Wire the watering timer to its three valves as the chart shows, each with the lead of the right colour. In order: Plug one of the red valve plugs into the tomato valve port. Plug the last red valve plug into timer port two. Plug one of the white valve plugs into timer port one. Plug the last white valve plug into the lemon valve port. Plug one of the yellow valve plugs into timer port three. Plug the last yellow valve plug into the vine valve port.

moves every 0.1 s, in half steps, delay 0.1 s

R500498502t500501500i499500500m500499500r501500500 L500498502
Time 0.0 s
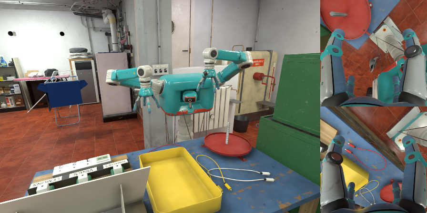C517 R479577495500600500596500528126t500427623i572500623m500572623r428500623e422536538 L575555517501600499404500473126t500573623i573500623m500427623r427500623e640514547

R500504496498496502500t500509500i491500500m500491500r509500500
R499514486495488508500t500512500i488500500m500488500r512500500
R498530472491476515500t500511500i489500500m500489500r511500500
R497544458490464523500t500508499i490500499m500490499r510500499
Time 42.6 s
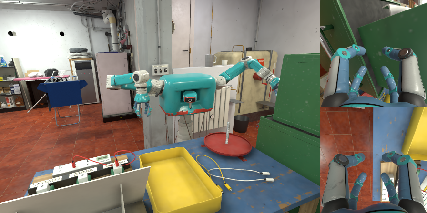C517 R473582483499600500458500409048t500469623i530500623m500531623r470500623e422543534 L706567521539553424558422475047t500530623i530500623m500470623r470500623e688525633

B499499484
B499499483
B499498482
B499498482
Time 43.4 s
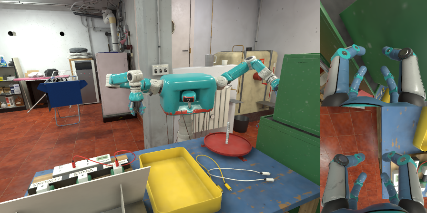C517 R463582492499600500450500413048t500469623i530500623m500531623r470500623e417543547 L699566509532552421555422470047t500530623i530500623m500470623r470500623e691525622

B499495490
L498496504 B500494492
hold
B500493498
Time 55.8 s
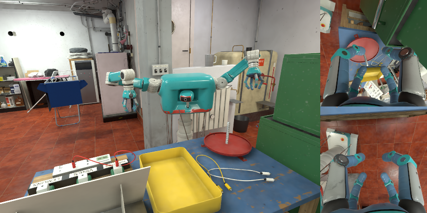C517 R461582498500600500408500538048t500469623i531500623m500530623r470500623e414542557 L658555533498591458600498491047t500530623i530500623m500470623r470500623e684515619

R502498500 B496511579
B495513579
B495515578
B495518574
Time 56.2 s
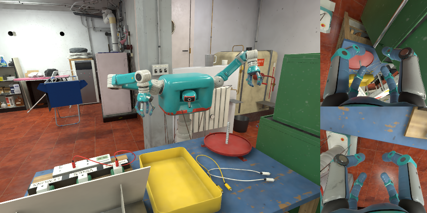C517 R486582480500600500401500517048t500469623i531500623m500530623r470500623e428542526 L670555558507591459599498514047t500530623i530500623m500470623r470500623e676515648

B495520570
B496521565
R498498502 B497524557
B498525548
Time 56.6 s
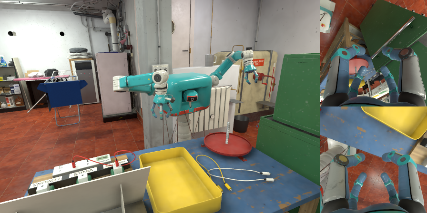C517 R507582471500600500400500500048t500469623i531500623m500530623r470500623e443542506 L675556579514591461595498530047t500530623i530500623m500470623r470500623e665515670

B499526539
B500528530
R498498500 L500498498 B502528520
B500529511
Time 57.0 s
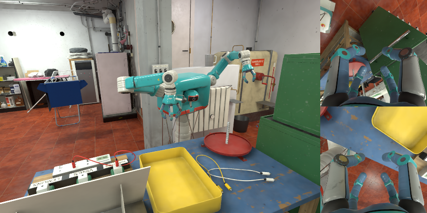C517 R515582469500600500400500494048t500469623i531500623m500530623r470500623e450542498 L676556587517591462593498536047t500530623i530500623m500470623r470500623e659515679

R498496502 B492529495
B480529493
B468527492
R495494508498502500500 B457525486
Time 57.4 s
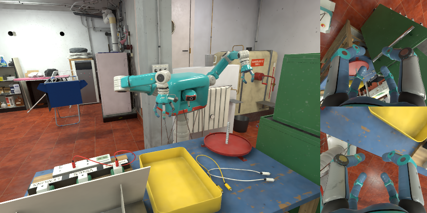C517 R495582485500600500400500504048t500469623i531500623m500530623r470500623e436542517 L667556586512591460596498526047t500530623i530500623m500470623r470500623e660515678

L496496502 B449523481
R498498502 B444521476
B442519473
B442517472
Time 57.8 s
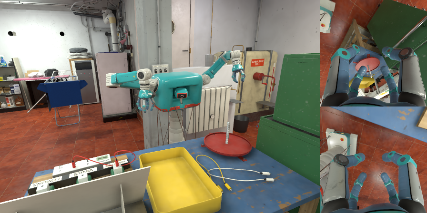C517 R469582512500600500401500516048t500469623i531500623m500530623r470500623e412542556 L652555592508591459599498515047t500530623i530500623m500470623r470500623e656515686

B445515475
R500498500 B452513479
B460512485
B470512493
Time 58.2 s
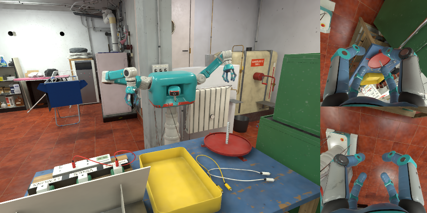C517 R445582545500600500404500529048t500469623i531500623m500530623r470500623e395542592 L637555600502591458600498502047t500530623i530500623m500470623r470500623e653515692

R502498498 B482511504
B494511513
B500511510
B503511494
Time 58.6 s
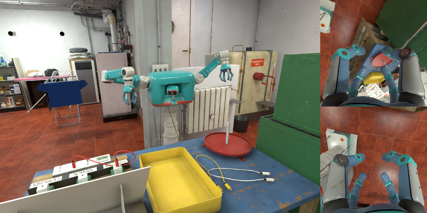C517 R446582546500600500404500528048t500469623i531500623m500530623r470500623e394542596 L638556603503591458600498503047t500530623i530500623m500470623r470500623e652515696

B505511482
B507510469
R500498500 B509510457
R498498500 B510509449
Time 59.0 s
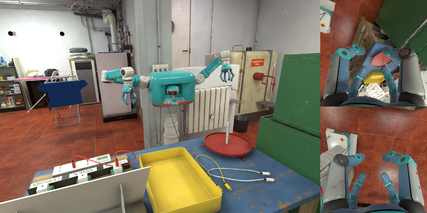C517 R440582548500600500406500534048t500469623i531500623m500530623r470500623e392542599 L634555594500591458600498497047t500530623i530500623m500470623r470500623e654515687

R498498502 L498498498 B511508442
B513507437
B515505431
B516504423
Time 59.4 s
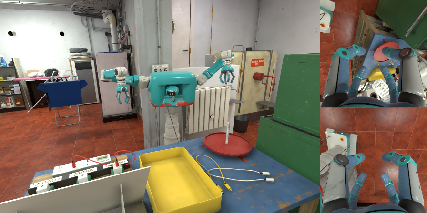C517 R427582555500600500411500545048t500469623i531500623m500530623r470500623e386542614 L626555575495591458599498484047t500530623i530500623m500470623r470500623e658514663

R498498502 B518502417
L498498500 B519500416
B520498413
B521496412
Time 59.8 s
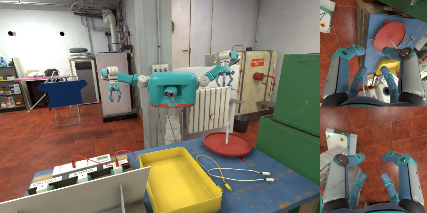C517 R409582572500600500423500564048t500469623i531500623m500530623r470500623e382542638 L607556547486591461593498463047t500530623i530500623m500470623r470500623e657514626

B522494413
B523491419
B523489424
B523487433
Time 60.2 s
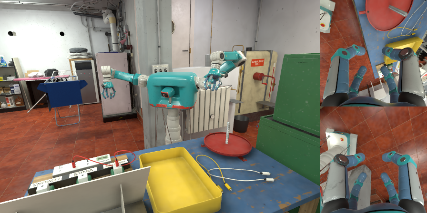C517 R390582599500600500445500583048t500469623i531500623m500530623r470500623e384541670 L573556518475591466578498438047t500530623i530500623m500470623r470500623e644514579

B523485439
R500496500 B523483439
B524481438
B523479438
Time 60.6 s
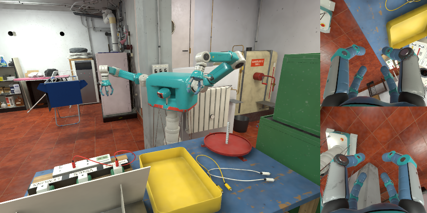C517 R380582626500600500469500595048t500469623i531500623m500530623r470500623e391542693 L534555499467591474558498419047t500530623i530500623m500470623r470500623e622514543

B522478441
B520476447
B519474451
B518472453
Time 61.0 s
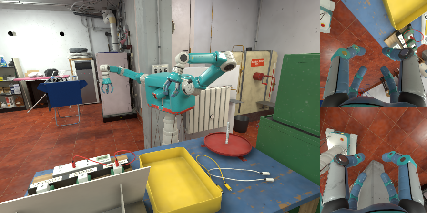C517 R377582646500600500488500599048t500469623i531500623m500530623r470500623e403542712 L504555491463591481542498409047t500530623i530500623m500470623r470500623e595514514

R500498500 B516471457
B515469462
R500498500 L502496502 B513468469
B511466475
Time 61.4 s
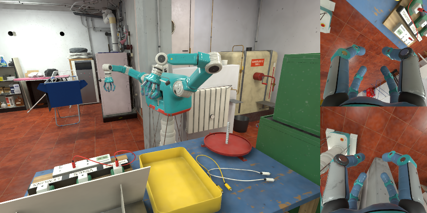C517 R377582665500600500508500600048t500469623i531500623m500530623r470500623e414542724 L472555490460591489523498403047t500530623i530500623m500470623r470500623e568514496

B509465481
B506463487
R500498500 L502498502 B504462494
B502461501
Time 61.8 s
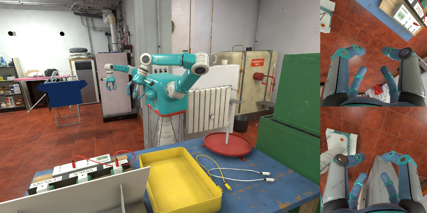C517 R378582674500600500517500599048t500469623i531500623m500530623r470500623e422542730 L457555491459591493514498401047t500530623i530500623m500470623r470500623e551514487

B499461508
B497460511
B501461508
B511462511
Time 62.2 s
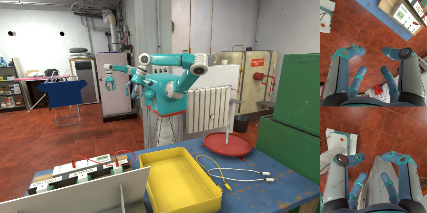C517 R377581674499600500517500599048t500469623i531500623m500530623r470500623e420542730 L456555491458591492514498401047t500530623i530500623m500470623r470500623e550514486

R494502498 B523463536
R491502493 L494502494 B533465557
R498498494500498500500 L502500494 B542467572
B550470582
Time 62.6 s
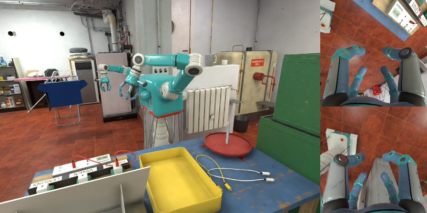C517 R359582659500600500509500600048t500469623i531500623m500530623r470500623e399542718 L451555482459591490521498402047t500530623i530500623m500470623r470500623e544515484

R498498496 L500500498 B556473589
B559475595
L502498500 B560478595
B559482592
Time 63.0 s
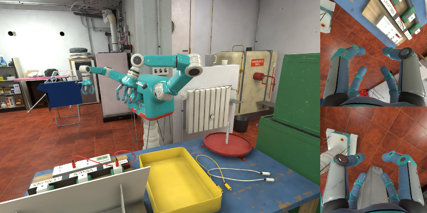C517 R329582621500600500491500600048t500469623i531500623m500530623r470500623e357542687 L452555464462591482539498408047t500530623i530500623m500470623r470500623e544515482

B555485587
B549487582
L502496502 B541490572
B532492562
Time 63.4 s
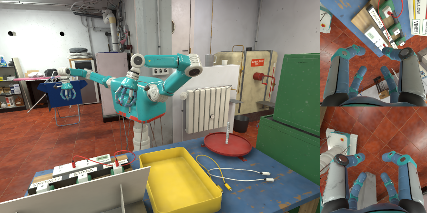C517 R307582582500600500474500597048t500469623i531500623m500530623r470500623e325542654 L455556448466591476554498416047t500530623i530500623m500470623r470500623e542515482

L502496502 B522493551
R504496504 B511494540
R505496508
L502496506
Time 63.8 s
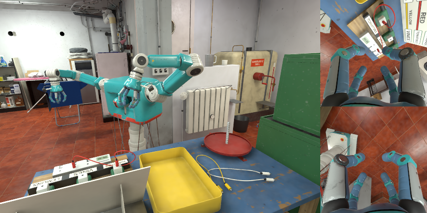C517 R303582568500600500467500594048t500469623i531500623m500530623r470500623e314542639 L461555446468591474560498420047t500530623i530500623m500470623r470500623e545515487

L498498502
R500498502
hold
hold
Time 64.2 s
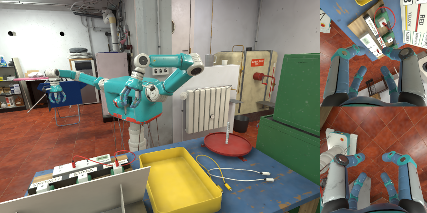C517 R303582568500600500466500594048t500469623i531500623m500530623r470500623e314542639 L461556446468591474560498420047t500530623i530500623m500470623r470500623e545515487

L502496502
hold
hold
L514504497500500498500 B500500500
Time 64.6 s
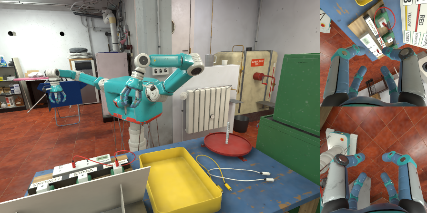C517 R303582568500600500466500594048t500469623i531500623m500530623r470500623e314542639 L462556446468591473560498420047t500530623i530500623m500470623r470500623e545515487

L533510492500500494500
L555518484501500488500e526526502
L575526480501500484500e526506528
L593532477501498482500e522486553
